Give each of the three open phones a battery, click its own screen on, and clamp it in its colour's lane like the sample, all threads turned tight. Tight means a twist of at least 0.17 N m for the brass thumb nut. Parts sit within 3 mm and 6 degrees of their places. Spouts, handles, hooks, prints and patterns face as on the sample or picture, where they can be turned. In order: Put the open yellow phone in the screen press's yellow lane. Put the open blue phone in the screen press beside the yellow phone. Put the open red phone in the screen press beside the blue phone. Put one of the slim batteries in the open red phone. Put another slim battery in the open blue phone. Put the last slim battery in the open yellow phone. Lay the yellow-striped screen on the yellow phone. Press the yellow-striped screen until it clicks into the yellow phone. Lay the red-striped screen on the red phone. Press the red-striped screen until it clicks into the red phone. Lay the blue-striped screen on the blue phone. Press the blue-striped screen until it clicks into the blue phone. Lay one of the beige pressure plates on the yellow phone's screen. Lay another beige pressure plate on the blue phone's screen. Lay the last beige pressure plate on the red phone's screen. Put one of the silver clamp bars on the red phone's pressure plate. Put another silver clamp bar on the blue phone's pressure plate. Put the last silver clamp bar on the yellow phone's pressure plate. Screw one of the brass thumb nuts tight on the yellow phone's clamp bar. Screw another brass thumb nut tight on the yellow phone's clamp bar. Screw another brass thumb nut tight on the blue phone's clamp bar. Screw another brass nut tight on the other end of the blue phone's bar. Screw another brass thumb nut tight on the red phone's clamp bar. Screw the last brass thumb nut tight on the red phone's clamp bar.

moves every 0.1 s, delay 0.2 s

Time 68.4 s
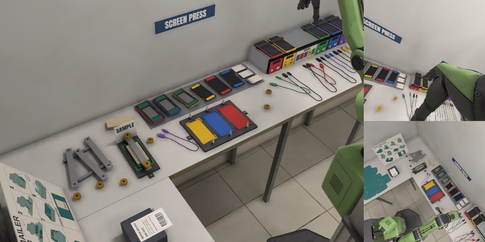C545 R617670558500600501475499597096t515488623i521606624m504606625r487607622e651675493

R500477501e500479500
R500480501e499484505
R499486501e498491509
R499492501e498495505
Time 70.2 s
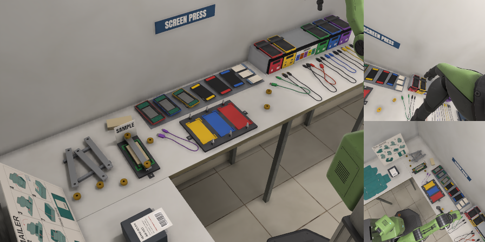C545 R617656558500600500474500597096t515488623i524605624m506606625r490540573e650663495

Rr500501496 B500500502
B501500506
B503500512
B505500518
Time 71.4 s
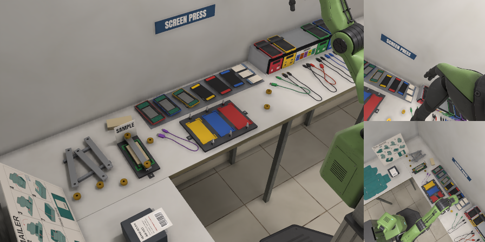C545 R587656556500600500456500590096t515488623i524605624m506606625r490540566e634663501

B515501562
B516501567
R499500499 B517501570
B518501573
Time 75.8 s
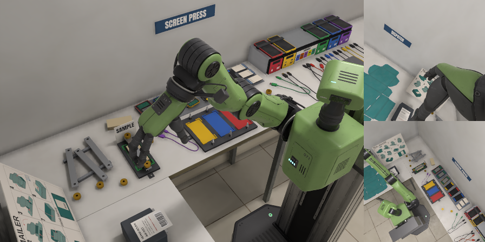C545 R490656381500600500414500448096t515488623i524605624m506606625r490540566e538663430

B432498505
B433498503
B436498502
B440498500
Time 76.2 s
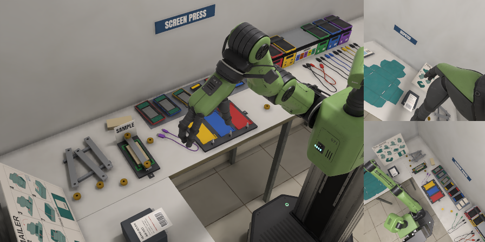C545 R513656394500600500415500447096t515488623i524605624m506606625r490540566e563663444

R499501499 B445498499
B452498498
B459499497
B468499496
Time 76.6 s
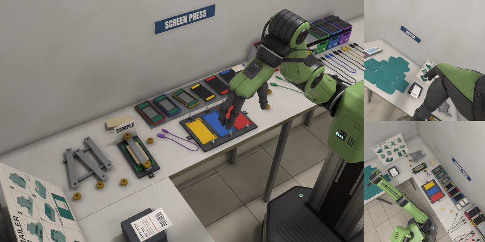C545 R539656409500600500415500447096t515488623i524605624m506606625r490540566e586663458

B476499497
B486499498
B494499498
hold
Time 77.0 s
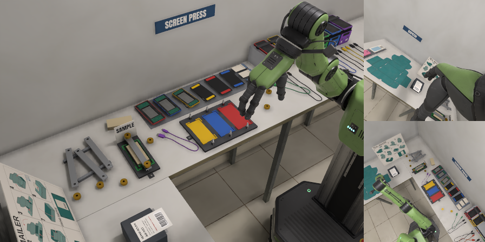C545 R549656416500600500415500447096t515488623i524605624m506606625r490540566e599663466

hold
hold
hold
R491504505t500505501i500492501m500495500 B500500500
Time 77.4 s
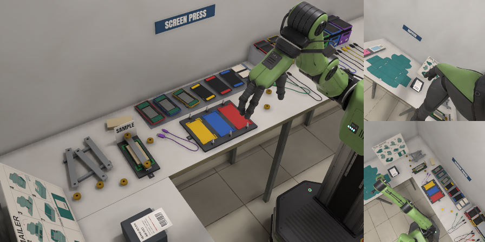C545 R549656417500600500415500447096t515488623i524605624m506606625r490540566e600663467

R479509510499501499500t500512501i500486501m500488500
R467515518497502498500m500488500
R460519524497503499500t500506500i500496500m500490500
R458521527497504500500t500505500i500498500
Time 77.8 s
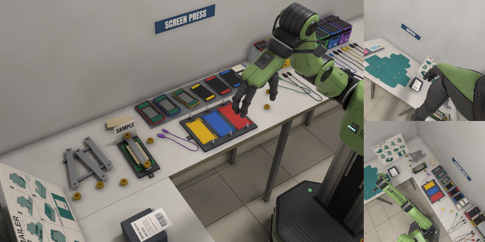C545 R544659420501600499414500448086t515496624i524595626m506599625r490540566e597665468

R460521528496504501500t500511501i500495500m500496500r500500499
R463522528496505503500t500503500i500499500m500499500r500501500
R465524530497505503500r500501500
R466526532498506504500i500502500r500500501
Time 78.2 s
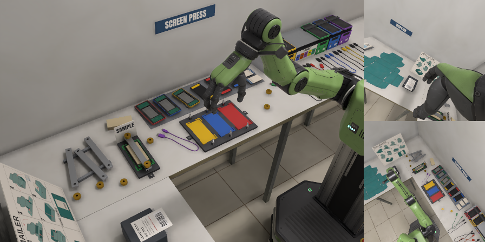C545 R526668432500600493411497454070t515505625i524589625m506591625r490540566e583678472

R468526533498507505500
R470527534498508506500
R472528535498508506500
R474529536499509507500
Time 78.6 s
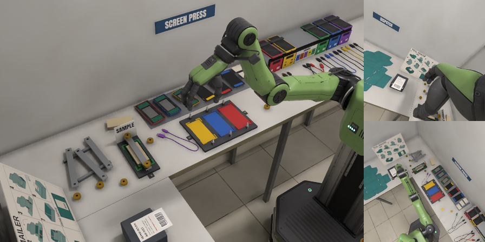C545 R511679445492599489408489463073t515503624i524591626m506591625r490540567e571694477

R476529537499509507500
R477530537499510508500
R478531537499511509500
R480531537500511509500
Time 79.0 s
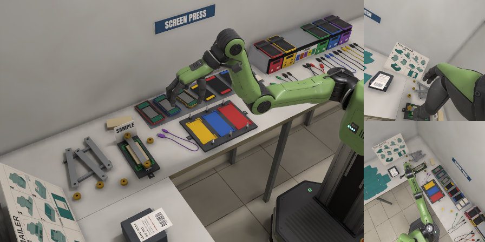C545 R500692461480597489406478476073t515503624i524591626m506591625r490540567e564712486

R482532538500511510500
R483532538500511511500
R484533537500511512500
R485534538501510512500
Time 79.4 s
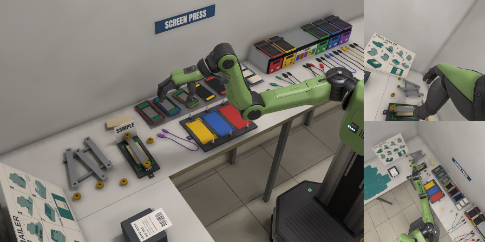C545 R492704476466594492407465490073t515503624i524591626m506591625r490540567e562731497

R487534538501509513500
R488534538501508514500
R490536538501506515500
R492537537502503515500
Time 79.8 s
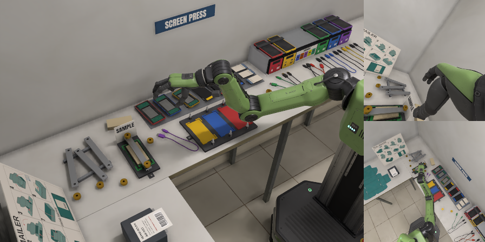C545 R484720495446584501416446505073t515503624i524591626m506591625r490540567e565750515

R494537537503500514500
R496536536504497512500
R497535535504493510500
R498533533504490508500
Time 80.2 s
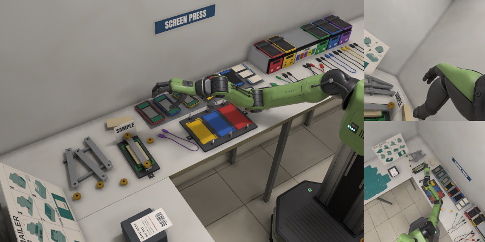C545 R480736512429570506430429505073t515503624i524591626m506591625r490540567e577763541

R499530531504488504500
R501527529505487500500
R502525528505485497500
R503522528505485494500
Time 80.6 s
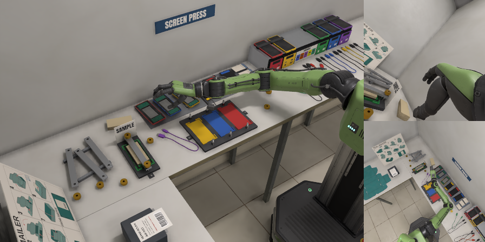C545 R479749526422563498438423489073t515503624i524591626m506591625r490540567e591756568

R503519527505485492500
R504516525505486490500
R505515523506487488500
R506513522506488487500
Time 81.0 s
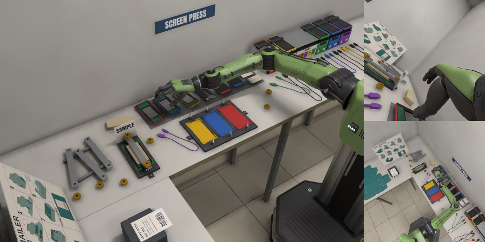C545 R480759538430570487435430469073t515503624i524591626m506591625r490540567e596736581

R506511521506489486500
R508509521506491485500
R510510520506492485500
R510509520506492485500
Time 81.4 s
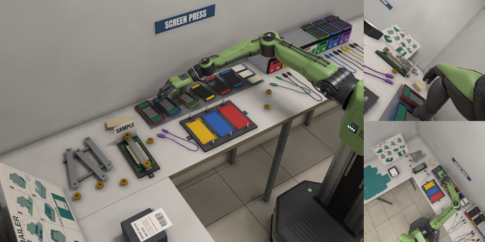C545 R483765546446582483431445453073t515503624i524591626m506591625r490540567e593718581

R511509520506493484500
R512509519507494484500
R514509519507495484500
R516510519507496483500
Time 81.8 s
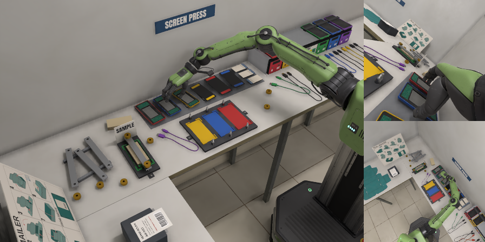C545 R489770557472595486426469440073t515503624i524591626m506591625r490540567e588708576

R516510519507497484500
R514509515506497487500
R511507511505498491500
R505503505503500495500
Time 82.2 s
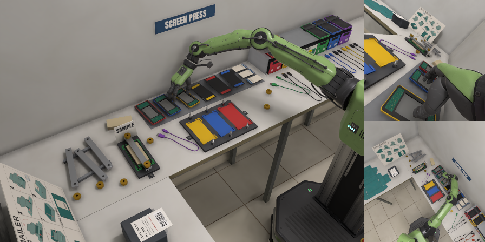C545 R497775565496600494426493433073t515503624i524591626m506591625r490540567e581705569

R502501501
hold
hold
R504500503499500499500
R508500506497501498500
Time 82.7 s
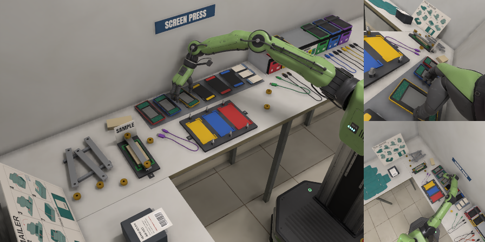C545 R500776567503600498426500433073t515503624i524591626m506591625r490540567e579706566

R508501506497501498500
R505503504
R503507501
R501509500501500500500
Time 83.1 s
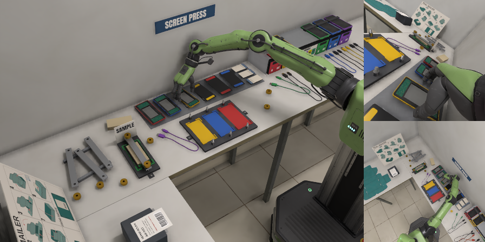C545 R502776569504600495426500433073t515503624i524591626m506591625r490540567e580707568

R500508500501500501500
R500506500501500501500
hold
hold
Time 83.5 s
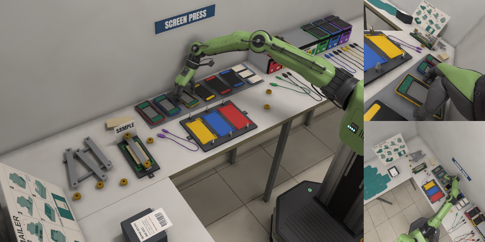C545 R503779570505600495425500433073t515503624i524591626m506591625r490540567e581708569

Rt500505500i500496500m500496500
Rt500506500m500495500
Rt500506500i500496500
Rt500505500i500495500m500495500
Rt500505500m500495500
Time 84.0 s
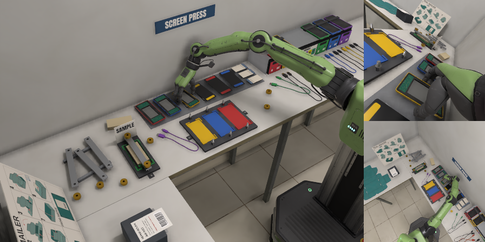C545 R503781570504600496425500433070t515505624i524589626m506589625r490540567e581708569

Rt500501500i500495500m500495500
Rt500504500i500499500m500499500r500500499
Rt500509500i500498500m500498499r500500497
Rt501515499i499496500m500496499
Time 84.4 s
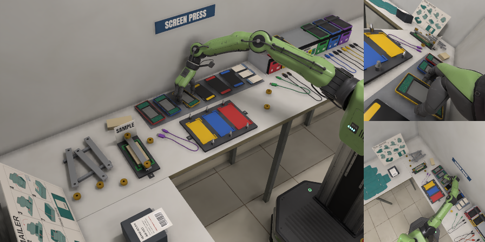C545 R503780570504600496425500433061t515509624i524585626m506584625r490540567e581708569

Ri499495500m500494499r500500497
Rt501514499i499493500m500493499r500500497
Ri500492500m500492499
Rr500500497
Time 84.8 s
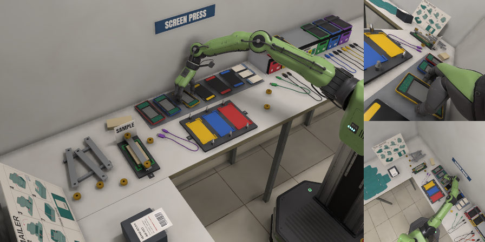C545 R503781570504600496425500433059t515511624i523585626m506585625r490540564e581708569

Rt500513499r500500497
hold
Rm500493499r500501497
R500496500e500495500
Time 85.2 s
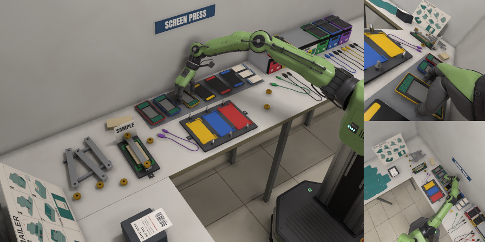C545 R503780570504600496425500433059t515511624i524584626m506584625r490540560e581708569

R500488500e500488500
R500480499t501514499r500501499e500482500
R501474499e499479499
R501474500e499477499
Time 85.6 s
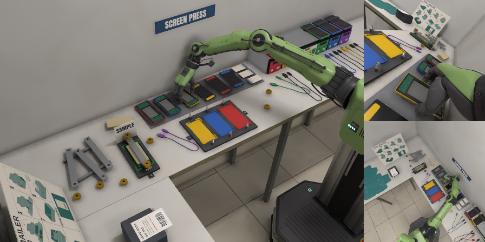C545 R503779570504600496425500433059t515511624i524584626m506584625r490541557e581706569

R501476500r500501499e500478500
R501477499e500478500
R501477499e500478500
R501477499e500478500
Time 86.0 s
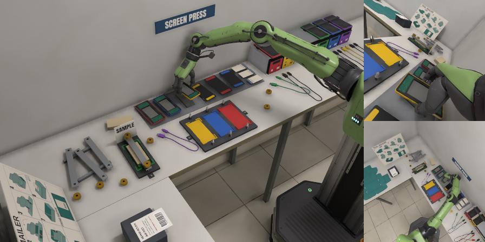C545 R503768570504600495425500433059t515511624i524584626m506584625r490542557e581696568

R501480499e500479500
R501486500e501482501
R501494500e501491501
hold
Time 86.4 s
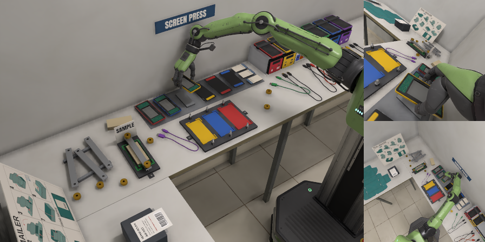C545 R503758569504600495426500433059t515511624i524584626m506584625r490543556e581686568

hold
hold
hold
R500501491499500499500
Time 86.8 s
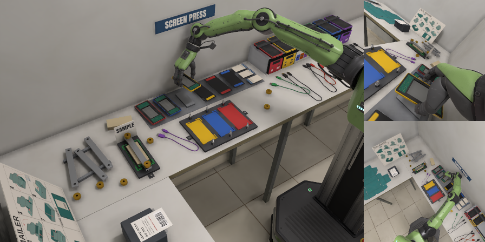C545 R503756570504600496425500433059t515511624i524584626m506584625r490543556e581684569

R500504480497500499500
R501507468496501498500
R503509460495501497500
R505508456495501497500
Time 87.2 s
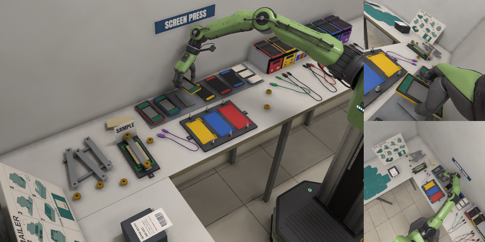C545 R503758564505600493425499434059t515511624i524584626m506584625r490543556e581683568

R506507456495501498500
R508507457495502498500
R511506458495502498500
R512505457495502498500
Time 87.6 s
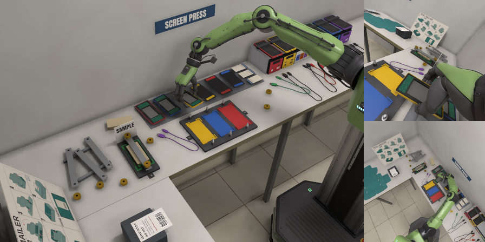C545 R504761547509599487424498435059t515511624i524584626m506584625r490543556e580680567

R515506458496503498500
R518509460496504498500
R520511465496505498500
R519512476497505498500
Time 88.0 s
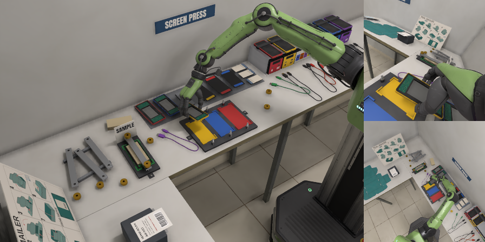C545 R511765525512597479421496439059t515511624i524584626m506584625r490543556e580677566

R515512486498505499500
R509508494
hold
hold
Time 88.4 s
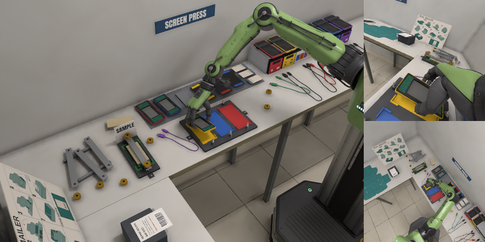C545 R518770516512596475417496445059t515511624i524584626m506584625r490543556e580678566

hold
R501504500501503499500
R501508500502505500500
R502512499506503502500
R501514498510501504500
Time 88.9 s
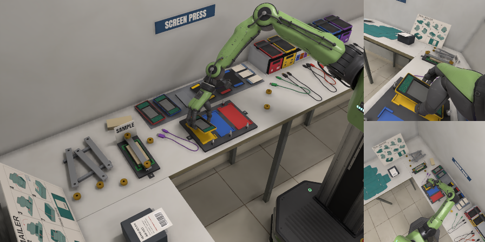C545 R518770516512596474416496445059t515511624i524584626m506584625r490543556e580678567

R501514497511500504500
R500512498510500503500
R500509499507500502500
R500506499505500502500
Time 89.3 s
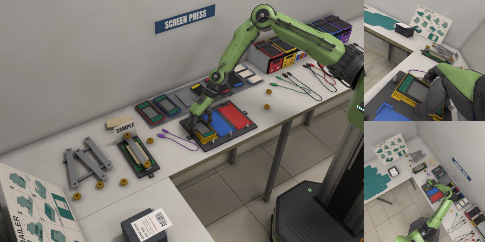C545 R518777515507599486414499449059t515511624i524584626m506584625r490543556e577677562

hold
R501502500t502511500i499495500m500496500
Rt500504500i500499500m500499500
Rt500499500i500501500m500501500
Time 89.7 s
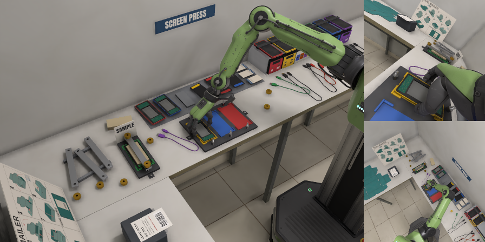C545 R518779515504600494414500449059t515510624i524584626m506584625r490543556e574675558

Rt499498500i500502500m500502500
Rt500497500i500504500m500504501
Rt500497500i500505500m500505501
Rt500497500i500502500m500506501
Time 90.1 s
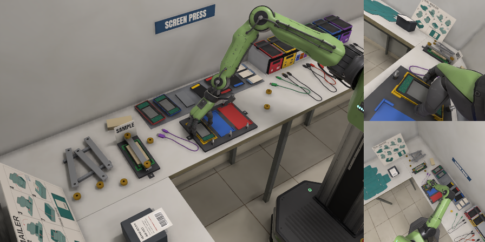C545 R518780515504600494414500449061t515508625i524585626m506584624r490543556e575675558

Rm500507501
Rm500507501
Rm500507501
hold
Rm500506501
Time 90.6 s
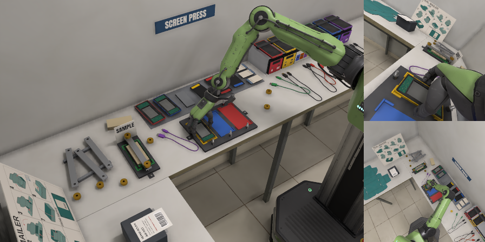C545 R518780515504600494414500449069t515505625i524589626m506588625r490543556e575675558

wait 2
R500499500498500499500
R499495501496500499500
R497487504492498500500
R494481509489496501500t500499500m500497500r500498504
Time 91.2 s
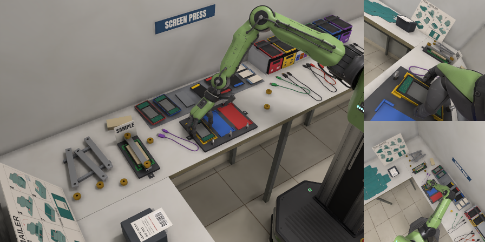C545 R518779515504600493414500449071t515505625i524589626m506592625r490543556e575676559

R486482520492496502500i500501500m500496500r500497506
R479487531498496501500r500498508
R478491537502496500500
R483494538503497500500t500498500i500503500m500501500r500500504
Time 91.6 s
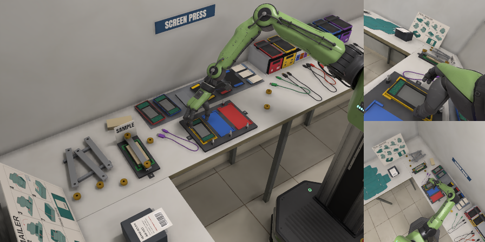C545 R514772522503598481417492445071t515504625i524589626m506591626r490540560e581679568

R489496533502498500500
R494498524502499500500
R497500512r500500501
R499501503
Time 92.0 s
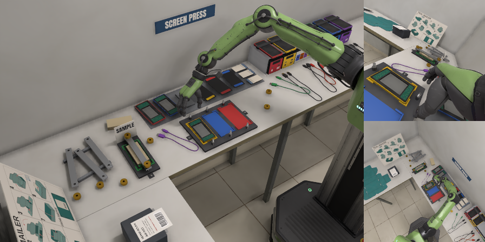C545 R507770537504599484419494441074t515502625i524592626m506591626r490540565e581681569

hold
R500500500
B501500500
B509500500
B523500500
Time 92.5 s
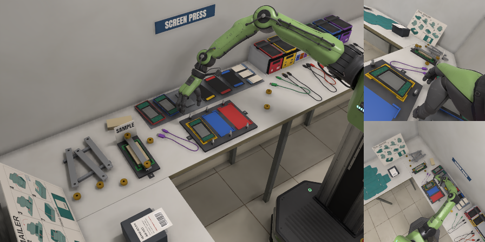C545 R507770539504599485419494441075t515502625i524592626m506591626r490540566e582682569

B538500500
B548500500
B553500501
B552500501
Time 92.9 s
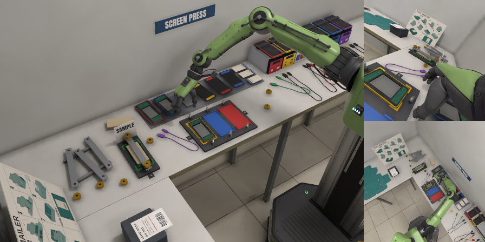C545 R502769536503599485419494441075t515502625i524592626m506591626r490540566e574682564

B544500500
B532500500
B517500500
hold
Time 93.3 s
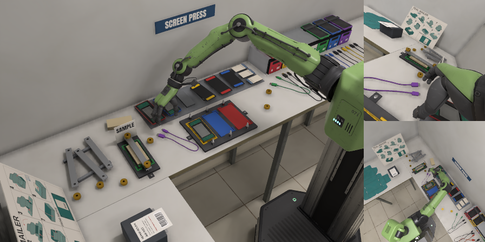C545 R482770523504599485419494441075t515502625i524592626m506591626r490540566e555682552

hold
hold
hold
hold
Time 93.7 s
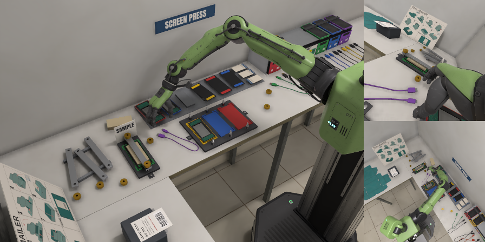C545 R477770520504599485419494441075t515502625i524592626m506591626r490540566e551682550

hold
hold
R499500509
R498501519501500500500
